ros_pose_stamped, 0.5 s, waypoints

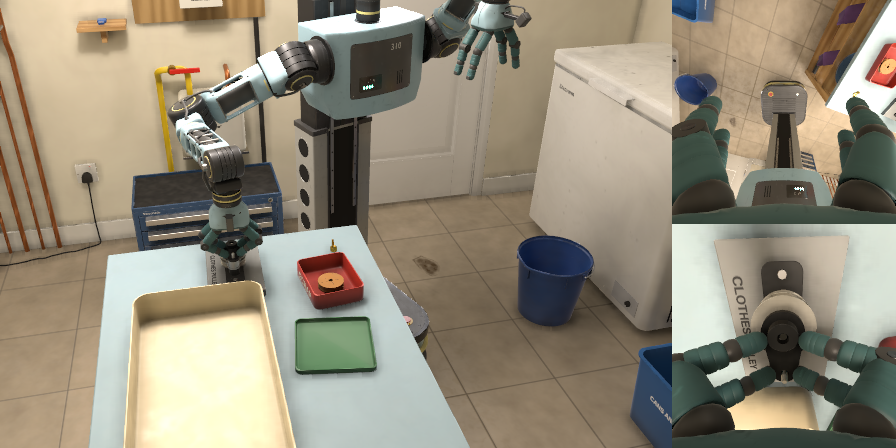R 316 -548 56, 0 0 -100, 40 92 0, 24, tips 19 -21 109, 19 19 109, -19 16 109, -19 -15 109. L 475 2 421, 0 0 -100, 0 -100 0, 112, tips 19 66 131, 19 -66 131, -19 -66 131, -19 66 131. Base. Camera 1440 -1035 859, -71 48 -52, 56 83 0
right_pose: {position: {x: 0.3164, y: -0.5483, z: 0.0564}, orientation: {x: 0.203, y: 0.979, z: 0.001, w: 0.000}}
right_gripper: {position: 0.0237}
right_thumb: {thumb_x: 0.0186, thumb_y: -0.0205, thumb_z: 0.1085}
right_index: {index_x: 0.0186, index_y: 0.0193, index_z: 0.1087}
right_middle: {middle_x: -0.0186, middle_y: 0.0158, middle_z: 0.1088}
right_ring: {ring_x: -0.0186, ring_y: -0.0154, ring_z: 0.1090}
left_pose: {position: {x: 0.4746, y: 0.0020, z: 0.4209}, orientation: {x: -1.000, y: 0.000, z: 0.001, w: 0.001}}
left_gripper: {position: 0.1117}
left_thumb: {thumb_x: 0.0185, thumb_y: 0.0661, thumb_z: 0.1310}
left_index: {index_x: 0.0186, index_y: -0.0661, index_z: 0.1310}
left_middle: {middle_x: -0.0186, middle_y: -0.0661, middle_z: 0.1310}
left_ring: {ring_x: -0.0186, ring_y: 0.0661, ring_z: 0.1310}
base: {forward: 0.0000, left: 0.0000, turn_left: 0.000}

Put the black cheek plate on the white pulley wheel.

right_pose: {position: {x: 0.3164, y: -0.5483, z: 0.0584}, orientation: {x: 0.203, y: 0.979, z: 0.001, w: 0.000}}
right_gripper: {position: 0.0326}
right_thumb: {thumb_x: 0.0186, thumb_y: -0.0257, thumb_z: 0.1095}
right_index: {index_x: 0.0186, index_y: 0.0245, index_z: 0.1087}
right_middle: {middle_x: -0.0186, middle_y: 0.0220, middle_z: 0.1087}
right_ring: {ring_x: -0.0186, ring_y: -0.0215, ring_z: 0.1089}
left_pose: {position: {x: 0.4753, y: 0.0019, z: 0.4207}, orientation: {x: -1.000, y: 0.000, z: 0.001, w: 0.001}}
base: {forward: 0.0004, left: 0.0002, turn_left: 0.000}
